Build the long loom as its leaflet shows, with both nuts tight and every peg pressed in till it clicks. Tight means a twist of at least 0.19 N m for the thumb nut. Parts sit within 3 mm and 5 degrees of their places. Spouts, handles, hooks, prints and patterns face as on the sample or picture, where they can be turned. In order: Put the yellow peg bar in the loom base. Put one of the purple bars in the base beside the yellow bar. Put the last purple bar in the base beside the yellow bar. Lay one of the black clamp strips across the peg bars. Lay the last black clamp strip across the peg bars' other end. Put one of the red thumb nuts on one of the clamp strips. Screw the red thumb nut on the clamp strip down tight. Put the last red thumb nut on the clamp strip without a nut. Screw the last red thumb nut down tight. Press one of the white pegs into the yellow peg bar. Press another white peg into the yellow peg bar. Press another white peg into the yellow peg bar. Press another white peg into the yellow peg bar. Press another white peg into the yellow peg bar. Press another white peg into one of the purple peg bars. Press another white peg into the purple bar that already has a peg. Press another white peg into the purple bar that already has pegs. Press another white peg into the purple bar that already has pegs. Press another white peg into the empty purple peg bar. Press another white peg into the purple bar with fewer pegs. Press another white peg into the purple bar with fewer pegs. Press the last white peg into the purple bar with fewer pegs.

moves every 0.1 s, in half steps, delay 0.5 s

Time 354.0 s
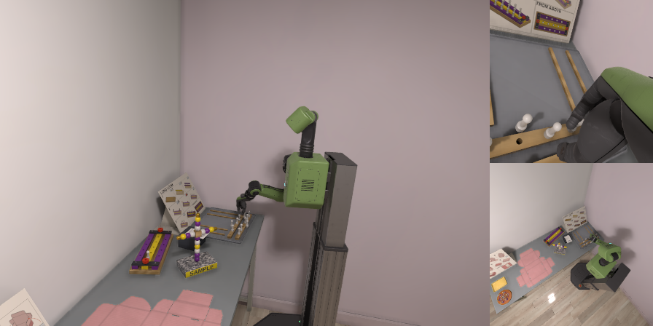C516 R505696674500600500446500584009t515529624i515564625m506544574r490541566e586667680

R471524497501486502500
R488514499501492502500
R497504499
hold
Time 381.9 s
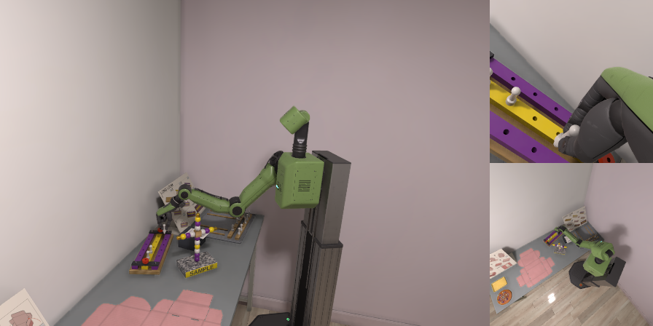C516 R404691603500600500400500492000t515535624i516555626m507544563r490543556e497664619

hold
hold
hold
hold
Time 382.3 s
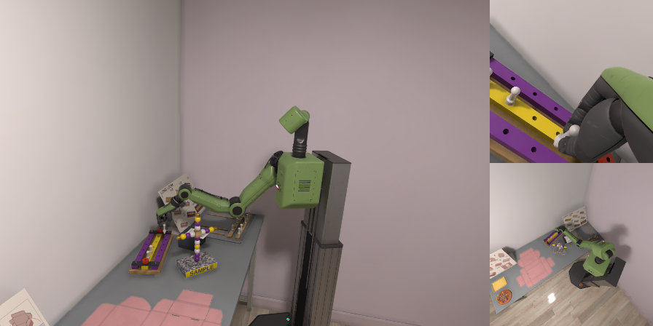C516 R405691603500600500400500492000t515535624i516555626m507544563r490543556e497664619

hold
hold
hold
R490504492500498500500
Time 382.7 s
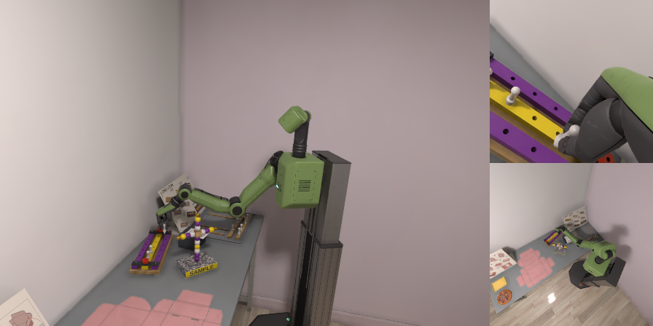C516 R405691603500600500400500492000t515535624i516555626m507544563r490543556e497664619

R477512481500496500500
R461520469500492500500
R451526464502490499500
R455532466500492500500
R466538474498494501500
R482538485
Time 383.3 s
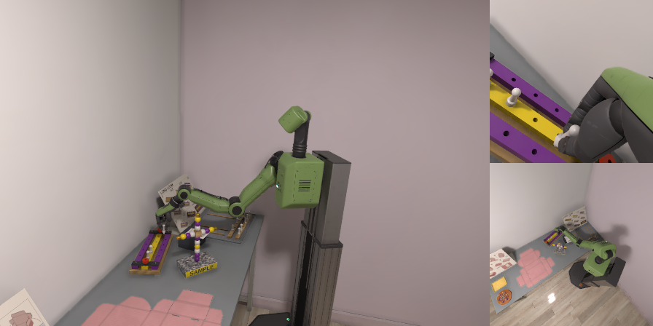C516 R403692602500600500400500491000t515535624i516555626m507544563r490543556e497663619

R494530494
R499518498
R500506500
R500500500501500502500
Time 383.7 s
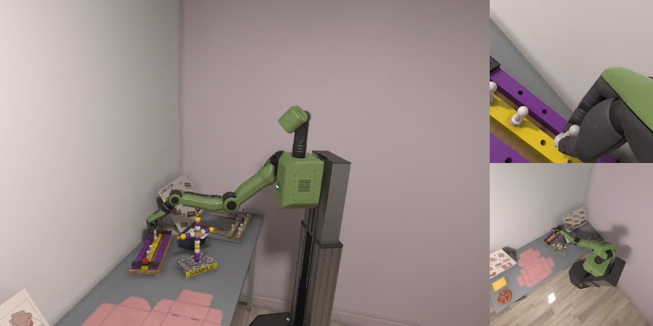C516 R394698594501600500401501485000t515535624i516555626m507544563r490543556e489655615

hold
hold
R503504501500500500500
R504510500
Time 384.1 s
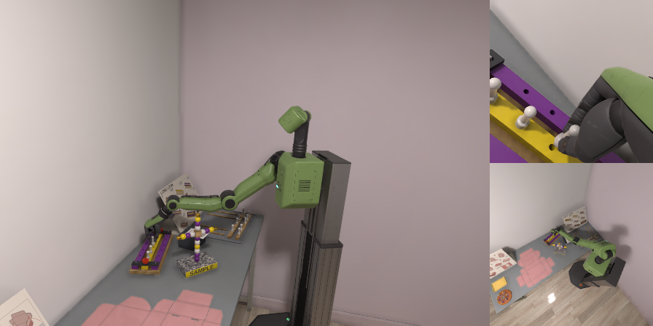C516 R392704593501600500401501484000t515535624i516555626m507544563r490543556e487652613

R503514501
R500514500
R500508500
hold
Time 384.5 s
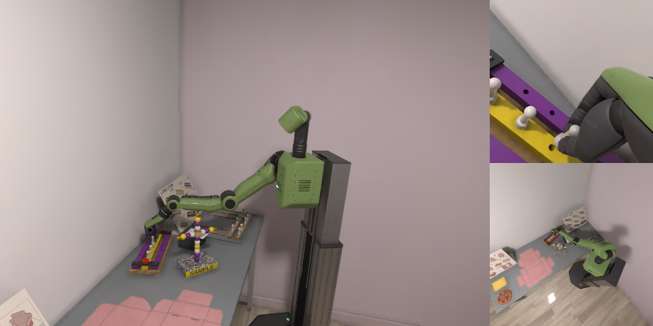C516 R392704593500600500401500484000t515535624i516555626m507544563r490543556e487653613

hold
hold
hold
R499502498
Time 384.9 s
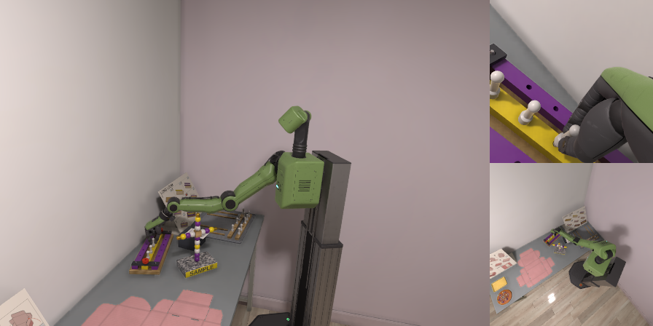C516 R392706593500600500401500484000t515535624i516555626m507544563r490543556e488653613

hold
R501502497
hold
hold
R501506502
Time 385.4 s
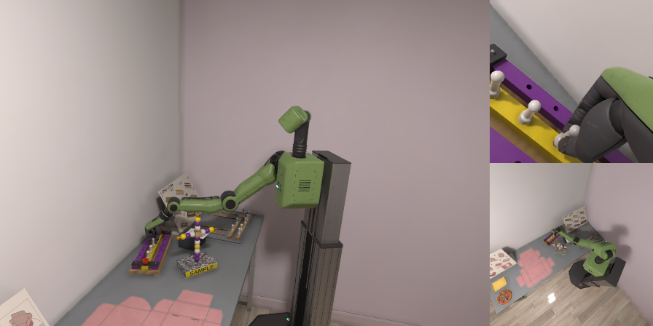C516 R393706593500600500401500484000t515535624i516555626m507544563r490543556e488653613

R501512502
R501518502
R501522502
R501530502
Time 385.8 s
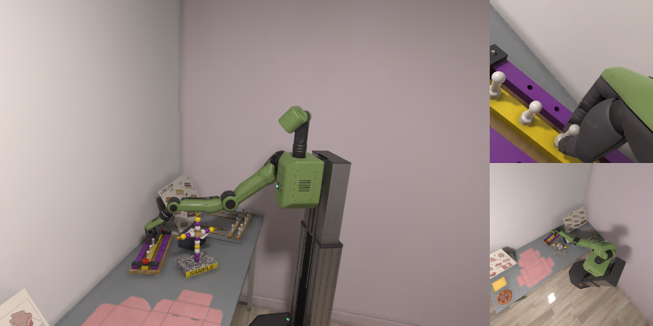C516 R393706593500600500401500484000t515535624i516555626m507544563r490543556e488653613

R501534502
R503540501
R504544502
R501540502
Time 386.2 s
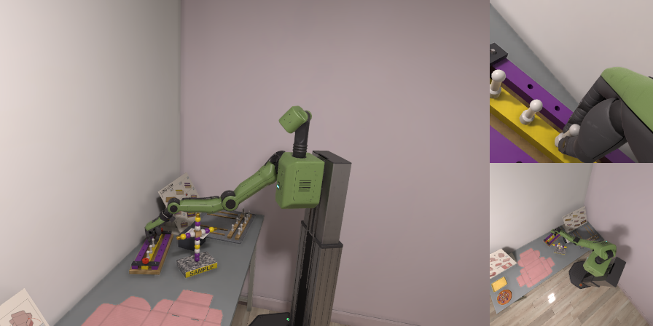C516 R393708593500600500401499484000t515536624i516555625m507544563r490543556e488653613

hold
hold
R504522502
R504508502t501510497i501492497
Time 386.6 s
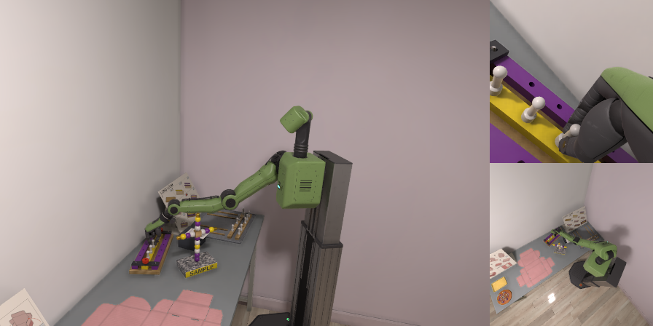C516 R392709593499600500401499484000t514535624i516554625m507544563r490543556e487652613

R501502502t500503499i500497499
R503498501t500499500i500500499
R503498501t500497500i500502500
R500498500t500496500i500502499
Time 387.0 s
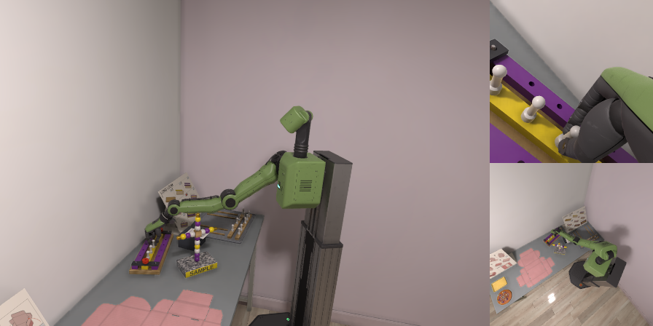C516 R392709593499600500401499484000t514534624i516553625m507544563r490543556e486651613

Rt500495500i500503500
Ri499508500m500501503r500499504
Rm500499504r500498506
Rt501500500i499505500m500499508r500498507
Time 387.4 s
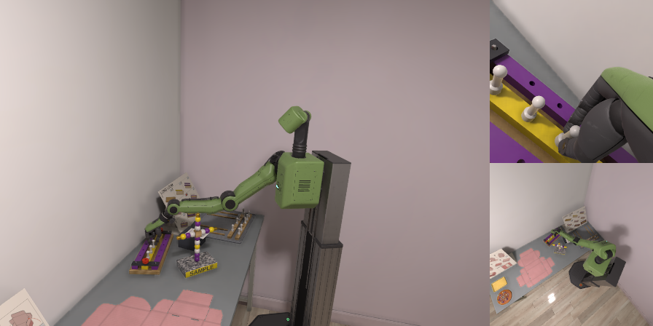C516 R393709593500600500401500484001t514534624i516556625m507544563r490543556e488653613

R500498500r500499505
Rm499501504r500500504
Rm499500502
R500500500m500500502
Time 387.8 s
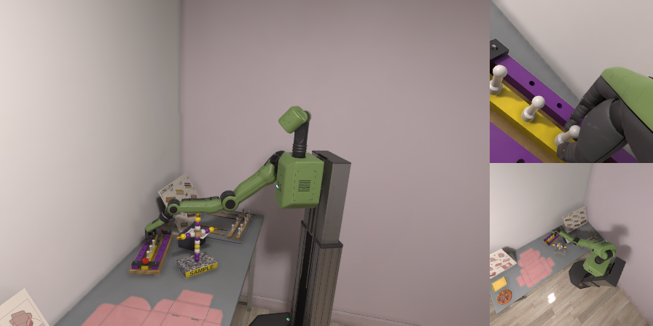C516 R393709593500600500401500484009t514529624i516561625m507545565r490542558e488653613

Rm500500502
Rm500500502
R500490500
R500476500
R500464500
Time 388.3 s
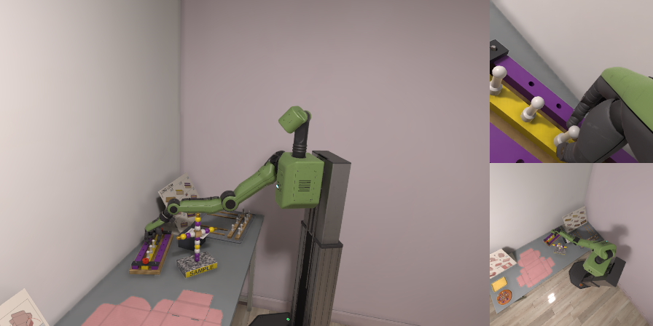C516 R393709593500600500401500484010t515529624i515565625m506543572r490541566e488653613

R503460501
R513462506502500499500
R529466518502502496500
R552472534503504498500
R576478546504504500500
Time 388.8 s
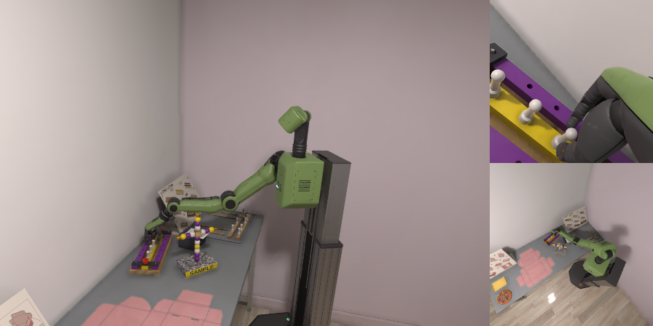C516 R393706593500600500401500484010t515529624i515565625m506543574r490541566e488653613

R591482553505506501500
R597482559506506503500
R601484561508508502500
R602486563506510503500
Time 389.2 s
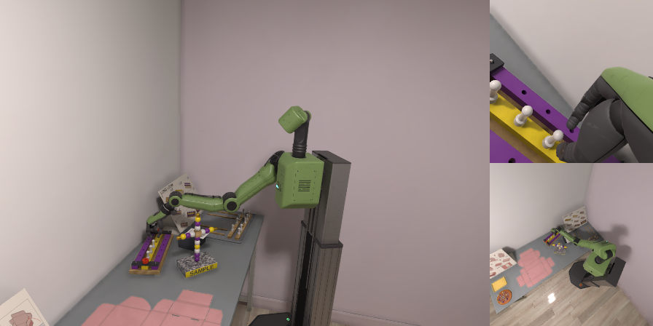C516 R396698595501600501401501484010t515529624i515565625m506543574r490541566e490656615

R602488563505512504500
R602494563505516504500
R600500564501520506500
R601506566500524507500
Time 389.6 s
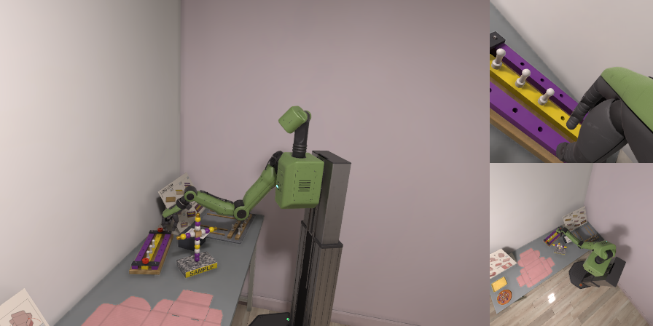C516 R414693606499600505401500488010t515529624i515565625m506543574r490541566e505670622

R603512565498526508500
R600518564495524507500
R600524564495522507500
R599526562495516507500
